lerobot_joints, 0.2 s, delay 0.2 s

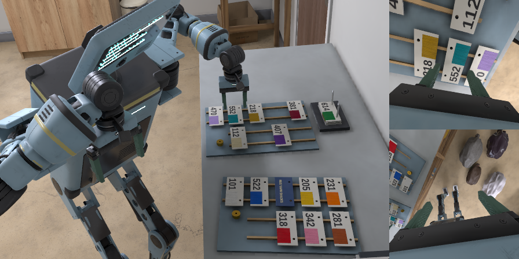R joints 141 37 -70 106 -60 115 -101, 398 -167 363, 0 0 -100, 0 -100 0, 110. L joints 104 139 -94 140 87 -74 -42, 137 517 64, 0 0 -100, -69 -72 0, 65. Torso joints 395. Base. Camera 1186 -592 1088, -61 52 -59, 69 71 -9
{"right_j1.pos": 140.7, "right_j2.pos": 36.9, "right_j3.pos": -70.0, "right_j4.pos": 106.1, "right_j5.pos": -60.2, "right_j6.pos": 115.3, "right_j7.pos": -100.6, "right_grip.pos": 100, "left_j1.pos": 103.8, "left_j2.pos": 138.9, "left_j3.pos": -93.7, "left_j4.pos": 140.2, "left_j5.pos": 86.6, "left_j6.pos": -73.6, "left_j7.pos": -42.4, "left_grip.pos": 59, "t1.pos": 395.1, "forward.pos": 0.0, "left.pos": 0.0, "turn_left.pos": 0.0}

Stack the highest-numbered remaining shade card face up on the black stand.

{"right_j1.pos": 140.6, "right_j2.pos": 36.9, "right_j3.pos": -70.0, "right_j4.pos": 106.2, "right_j5.pos": -60.3, "right_j6.pos": 115.2, "right_j7.pos": -100.6, "right_grip.pos": 100, "left_j1.pos": 104.4, "left_j2.pos": 136.1, "left_j3.pos": -101.8, "left_j4.pos": 138.9, "left_j5.pos": 80.1, "left_j6.pos": -68.9, "left_j7.pos": -40.2, "left_grip.pos": 59, "t1.pos": 395.7, "forward.pos": 0.0, "left.pos": 0.0, "turn_left.pos": 0.0}
